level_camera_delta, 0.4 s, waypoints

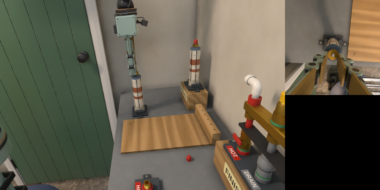R -72 290 833, 0 100 0, -3 0 -100, 26. Base. Camera 534, -4 46 89, 100 9 0

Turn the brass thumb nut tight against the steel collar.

R503500506500573500488 B500500500
